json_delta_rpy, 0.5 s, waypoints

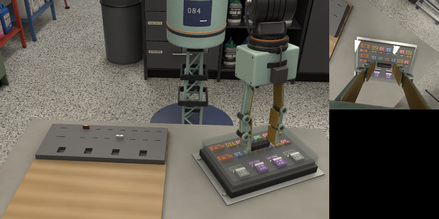R 978 152 92, 12 5 -99, -42 91 0, 68. Base. Camera 1729 -42 659, -83 -6 -55, -6 100 0

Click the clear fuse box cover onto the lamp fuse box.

{"arm": {"position": {"x": 0.2, "y": 0.0, "z": 14.0}, "rotation": {"roll": 0.0, "pitch": 0.1, "yaw": 0.0}, "grip": 0.42}, "base": {"forward": 0.0, "left": 0.1, "turn_left": 0.0}}
